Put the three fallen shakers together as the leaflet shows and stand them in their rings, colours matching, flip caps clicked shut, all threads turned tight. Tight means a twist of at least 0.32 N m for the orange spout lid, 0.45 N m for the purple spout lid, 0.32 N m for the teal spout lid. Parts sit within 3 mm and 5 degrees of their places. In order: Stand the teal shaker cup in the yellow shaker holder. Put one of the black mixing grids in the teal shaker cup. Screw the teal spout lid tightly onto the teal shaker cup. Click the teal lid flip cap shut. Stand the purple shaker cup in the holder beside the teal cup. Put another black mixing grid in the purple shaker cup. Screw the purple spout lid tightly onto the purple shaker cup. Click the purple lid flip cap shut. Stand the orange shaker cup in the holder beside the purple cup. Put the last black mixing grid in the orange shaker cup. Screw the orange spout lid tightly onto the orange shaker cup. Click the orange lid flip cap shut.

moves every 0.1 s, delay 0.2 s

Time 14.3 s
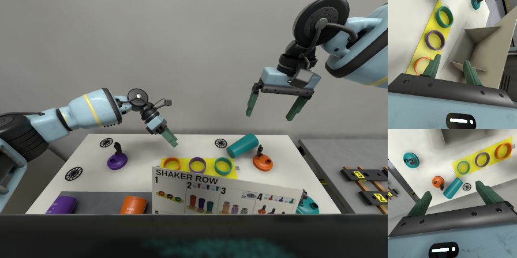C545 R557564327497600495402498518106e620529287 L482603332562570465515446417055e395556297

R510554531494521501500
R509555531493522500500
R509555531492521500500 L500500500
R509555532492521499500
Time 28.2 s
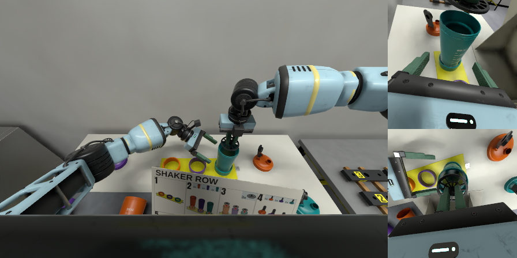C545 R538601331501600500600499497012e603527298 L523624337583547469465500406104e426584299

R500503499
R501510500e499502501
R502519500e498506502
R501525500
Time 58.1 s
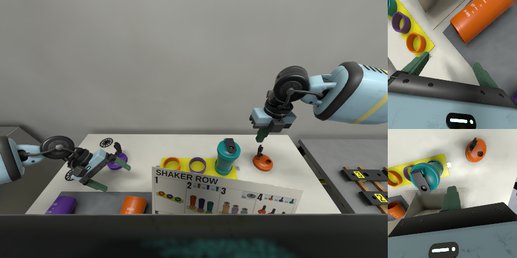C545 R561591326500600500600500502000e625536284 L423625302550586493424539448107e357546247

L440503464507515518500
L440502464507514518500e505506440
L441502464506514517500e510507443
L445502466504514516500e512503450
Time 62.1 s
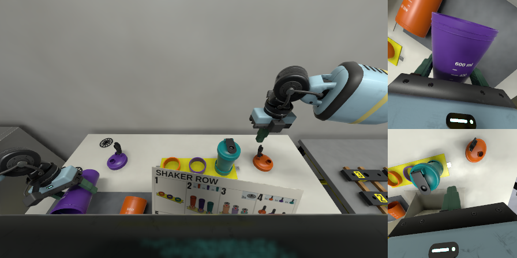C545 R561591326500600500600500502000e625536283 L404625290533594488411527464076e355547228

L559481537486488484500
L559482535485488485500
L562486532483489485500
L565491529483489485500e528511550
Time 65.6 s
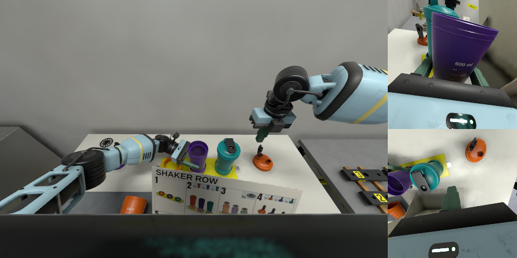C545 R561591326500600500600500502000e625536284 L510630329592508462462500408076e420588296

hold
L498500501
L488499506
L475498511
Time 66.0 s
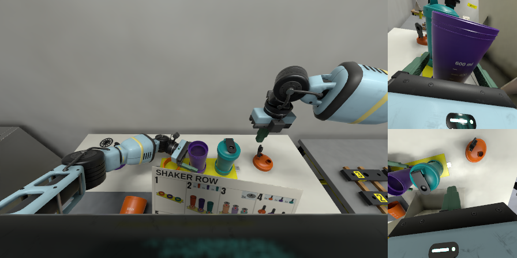C545 R561591326500600500600500502000e625536284 L510630329592508461461500408104e421588296

L459497517498499503500
L446498521495499507500
L438501522489496518500e474475505
L437506520483492529500
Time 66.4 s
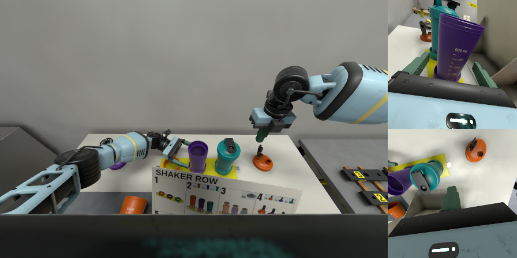C545 R561591326500600500600500502000e625536284 L496629335592511462462496407104e417586296

L435507520480488535500
L434509519479484536500
L433507520481481535500
L432507521482478534500e481466500
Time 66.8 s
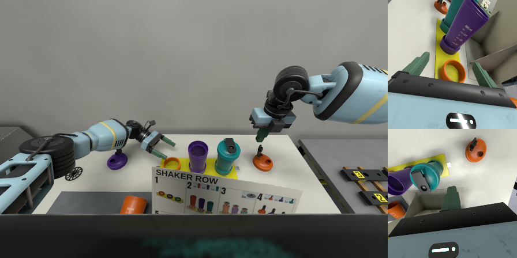C545 R561591326500600500600500502000e625536284 L469632343586540468485460410104e404574297

L432507522484474533500e485467499
L432507521487471532500e487471498
L431505521489469530500e487477495
L431505520491467528500e487487494
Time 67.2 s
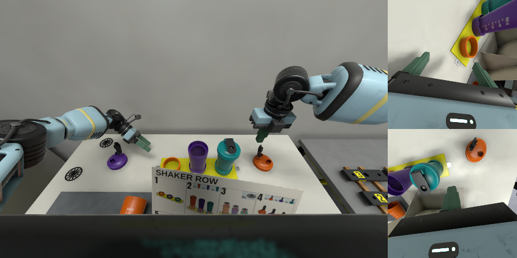C545 R561591326500600500600500502000e625536284 L439635352566572480540444428104e395559297

L431506521495465526500e487493492
L431503523498464525500e489494493
L430503521501462524500e491496495
L431504521504461522500e494500496
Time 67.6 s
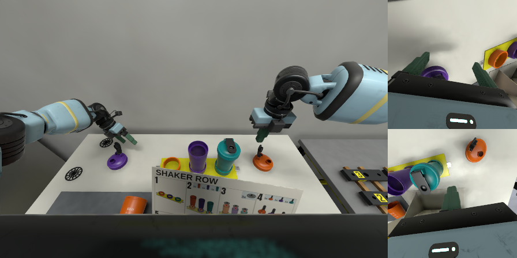C545 R561591326500600500600500502000e625536284 L409637361538593497587463466104e390553294

L432500522508462519500e496501496
L436503519509464516500e499506499
L450503515509471512500e501506501
L466501511508480509500e501505501
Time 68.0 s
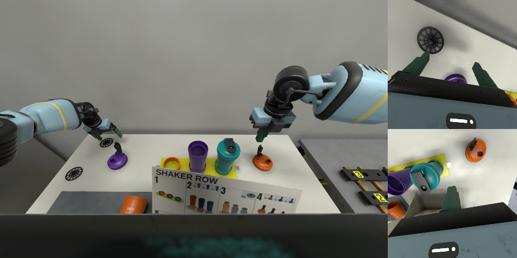C545 R561591326500600500600500502000e625536284 L379639370504599515598493520104e387552292

L483500507505490505500e501504500
hold
hold
hold
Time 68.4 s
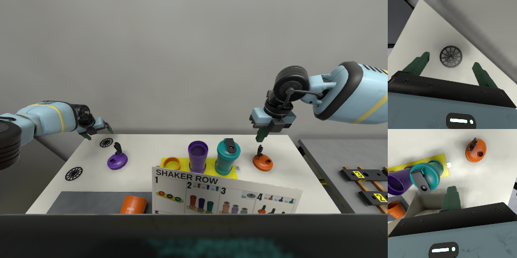C545 R561591326500600500600500502000e625536284 L367639373489597523590500544104e387554292

L500509499500500500460
L501518499500500500460
L501524499500500500460
L500524499500500500460
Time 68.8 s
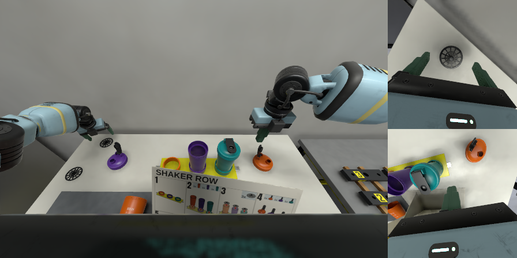C545 R561591326500600500600500502000e625536284 L367642373489597523590500544096e388555292

L501522500500500500464
L500516500
L500508500
hold
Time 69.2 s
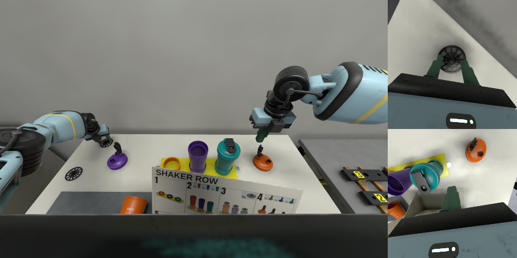C545 R561591326500600500600500502000e625536284 L367651373489597523590500544039e392564294

hold
L501501500500500500462
hold
L500500500
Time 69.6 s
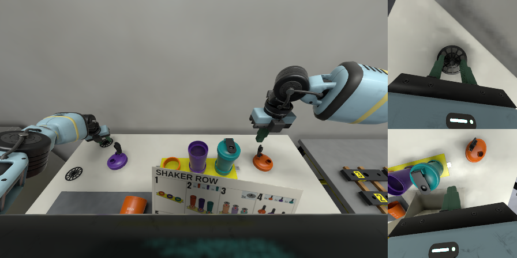C545 R561591326500600500600500502000e625536284 L367652373489597523590500544032e394566294

hold
L500498500
L502487500
L506474500500501500500
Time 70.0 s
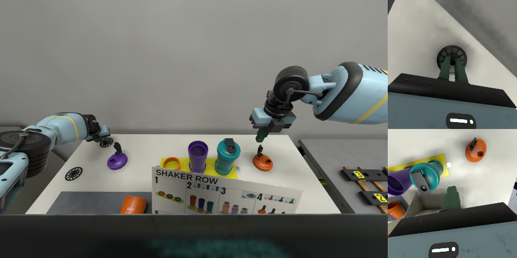C545 R561591326500600500600500502000e625536284 L367652373489597523590500544013e394566294

L521467499500503500500
L538468497499504499500e483467493
L551470497499505499500e490471495
L560473498499506500500e496478498
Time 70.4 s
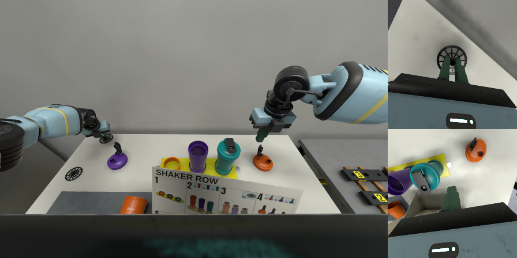C545 R561591326500600500600500502000e625536284 L374642373489597524591500541013e388556292

L565475497499507500500
L566477496499507499500
L565474496500506499500
L565476495500506500500
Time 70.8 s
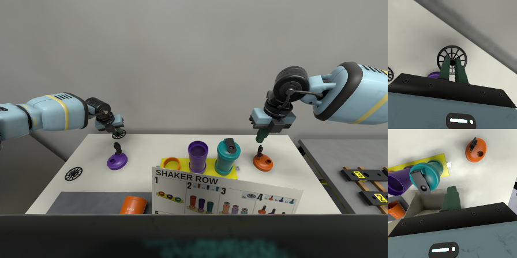C545 R561591326500600500600500502000e625536283 L399630371491597523594501533013e385545291

L564478491500507500500
L565479488499507499500
L564479484499507499500e521482510
L564481480500507500500e523482510
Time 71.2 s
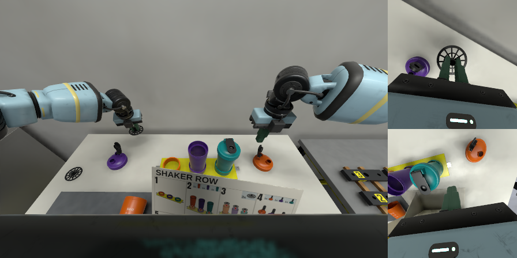C545 R561591326500600500600500502000e625536283 L427620368494597525597500523013e391538295

L563483475500507500500e523483510
L561486471499507500500
L560486469500507499500
L560485468500506499500
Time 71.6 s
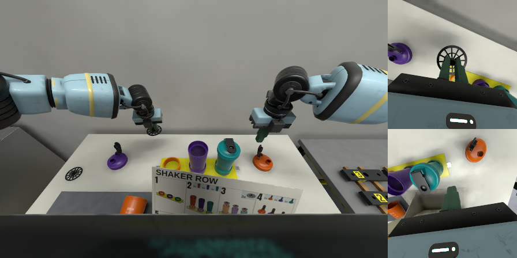C545 R561591326500600500600500502000e625536284 L454612359496597525599500513013e400530299

L560487467500506500500e534487509
L560487467500507500500e538487508
L559487467500507500500e539489507
L557488468500506500500e540491506
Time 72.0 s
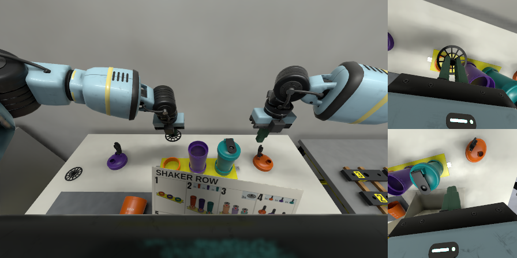C545 R561591326500600500600500502000e625536284 L480606345499597526600500504013e413525303

L547490473500505500500e535493504
L535492480500504499500e526495501
L519496488
L507499496
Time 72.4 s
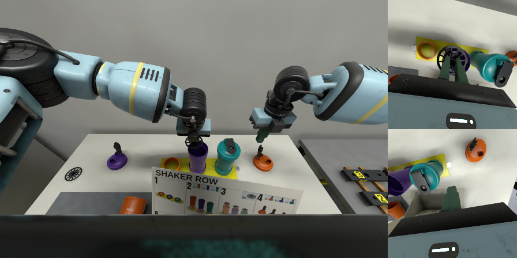C545 R561591326500600500600500502000e625536283 L502601333501597526600500495013e429521306

hold
L500500501500501500500
hold
hold
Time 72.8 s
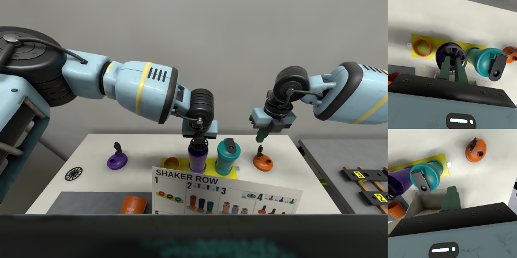C545 R561591326500600500600500502000e625536283 L505600331502597526600500494013e433520306

L498509501
L497520501
L498528501
L499529501
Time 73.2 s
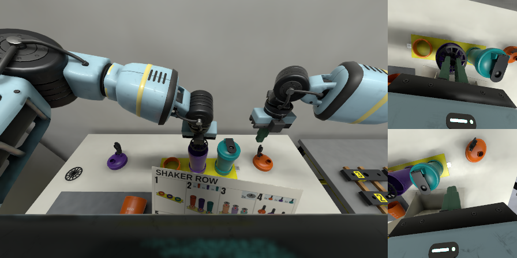C545 R561591326500600500600500502000e625536284 L505603332502597526600500493013e433521306

L499524500
L500516499
L500508500
hold
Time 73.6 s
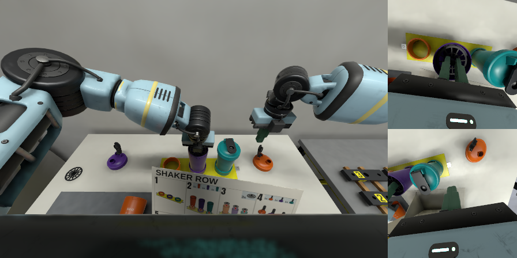C545 R561591326500600500600500502000e625536284 L504614331502597526600500493013e434528308

L499502500499500500500
hold
hold
L500500500500500500500
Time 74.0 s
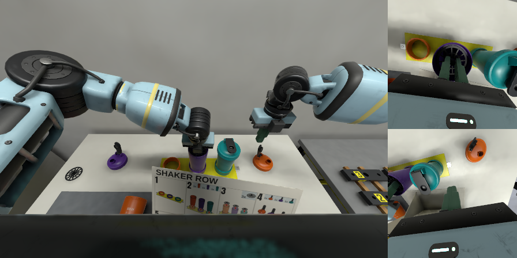C545 R561591326500600500600500502000e625536284 L504614332502597526600500493013e435529308

hold
hold
hold
L500500500500500500524
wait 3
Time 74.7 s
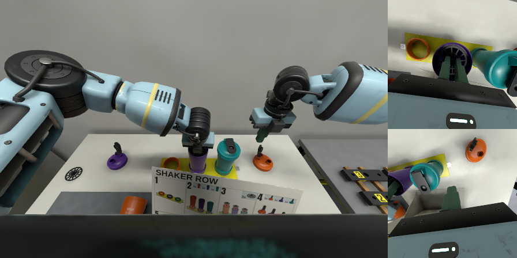C545 R561591326500600500600500502000e625536284 L504614332502597526600500493017e434529308

hold
L500493500
L500483500
L500477500
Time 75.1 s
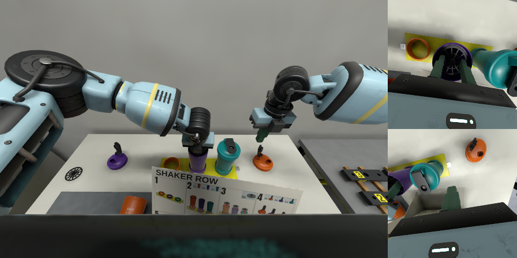C545 R561591326500600500600500502000e625536284 L504614332502597526600500493037e435528308

L500478500499500500500
L500485500
hold
hold
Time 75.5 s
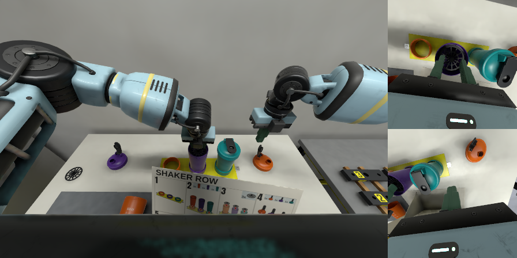C545 R561591326500600500600500502000e625536284 L504606331502597525600500493037e433524307

L500500500
L499500500500500500540
L490501501500501500540
L477503502499502501540
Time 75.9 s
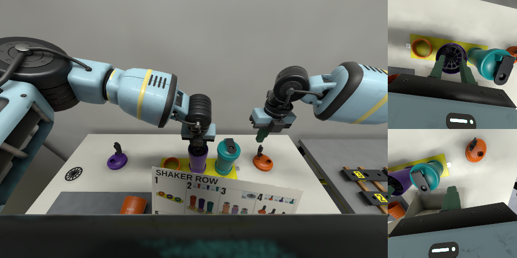C545 R561591326500600500600500502000e625536284 L504604332502597525600500493037e433523307

L460505504497503501540
L445507505496504502539e454500491
L437508506496505502500e448500487
L435507506496506502500e447503483
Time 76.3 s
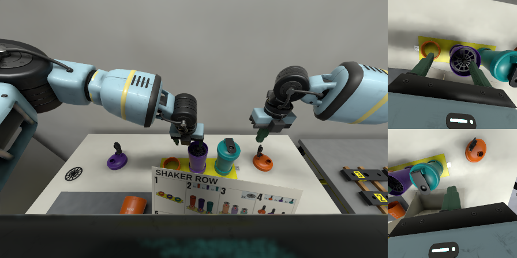C545 R561591326500600500600500502000e625536284 L492606333502597522599501490092e424524306

L435508506496506502500e448506480
L436507507496505502500e452506476
L435511505495505502500e456509476
L435512506495506501500e460510475
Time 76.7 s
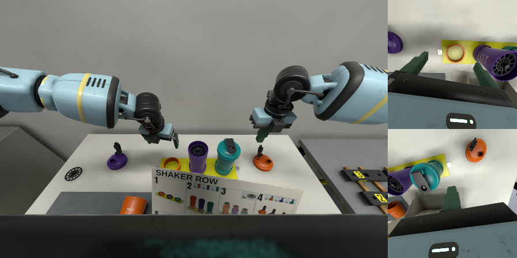C545 R561591326500600500600500502000e625536283 L464609335501599517598502481110e401525298

L435517505495506501500e465513476
L436516506496505502500
L438520505496505502500
L439522505496506501500e476523479
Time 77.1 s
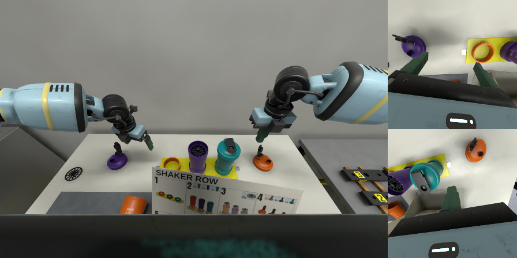C545 R561591326500600500600500502000e625536284 L436615337501600509596501472110e384529288

L440523505496506501500
L443523505496505501500
L454519504497504501500
L467514503498503501500
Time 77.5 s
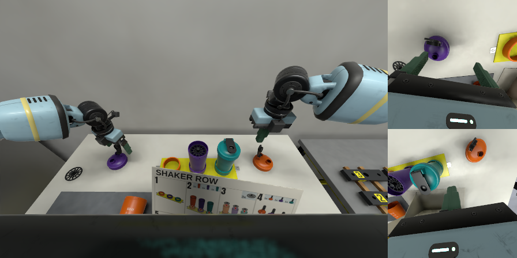C545 R561591326500600500600500502000e625536284 L410625339501600503593500465110e373538279

L482507502499502501500
L494502501
hold
hold
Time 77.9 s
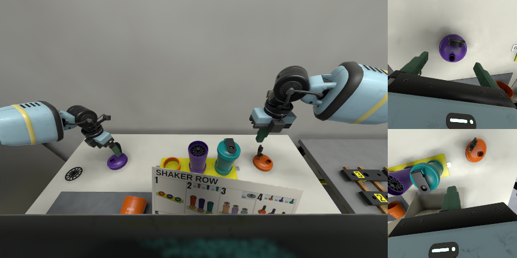C545 R561591326500600500600500502000e625536284 L398630340500600500592500461110e371542276

hold
hold
hold
L501500500
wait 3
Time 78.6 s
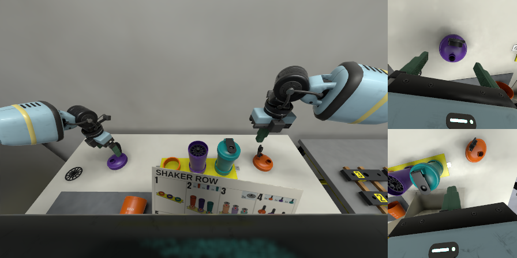C545 R561591326500600500600500502000e625536284 L398630340500600500592500461110e371542276

L501514499500497500500
L501530498500494500500
L500543498500494500500
L500547500500496500500e511520512
L501540500e511517511
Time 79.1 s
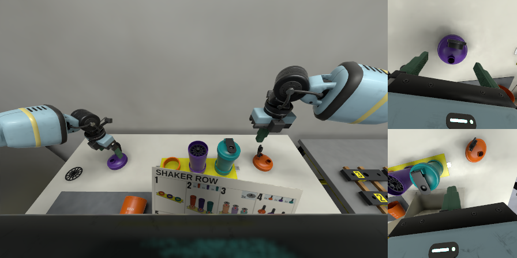C545 R561591326500600500600500502000e625536284 L399636340500600500594500465110e372545278

L501526500e507512507
L500513499e503506503
hold
hold
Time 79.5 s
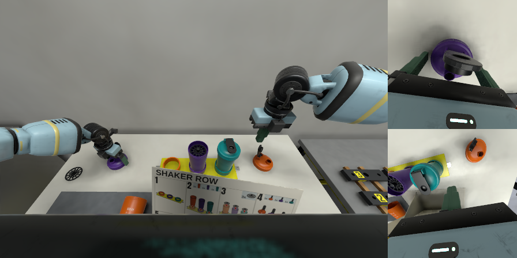C545 R561591326500600500600500502000e625536283 L399652340500600500595500468110e376552282

L500500500
L500500500500500499468
hold
L500500500500500500500
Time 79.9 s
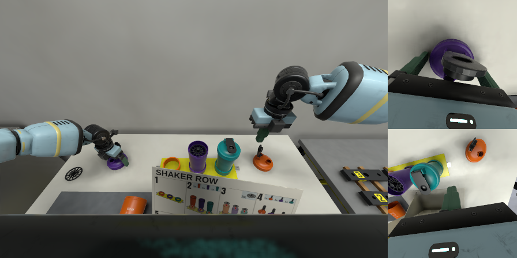C545 R561591326500600500600500502000e625536284 L399653339500600500595500468110e377552282

hold
L500498500
L501488500500499500500
L504475500500497500500
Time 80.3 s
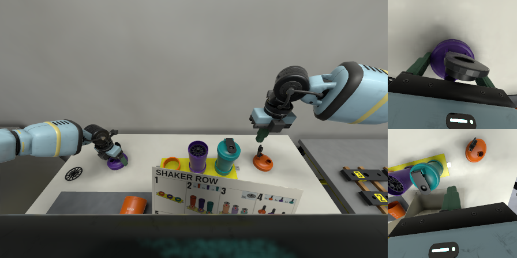C545 R561591326500600500600500502000e625536284 L399653340500600500595500468095e376552282

L518463499500490500500
L533457497500482500500
L545457497500476500500
L552460496499473499500e512478512
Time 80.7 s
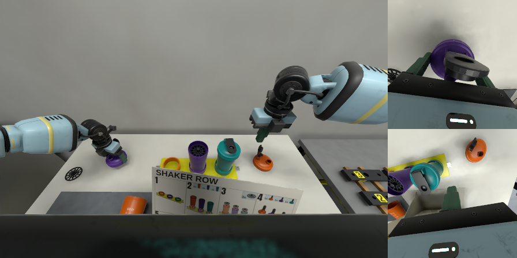C545 R561591326500600500600500502000e625536284 L402643339500600500597500475095e375547280

L554463496499472499500e516478515
L555463496500471499500e519479516
L556464495500471499500
L557466495499470499500
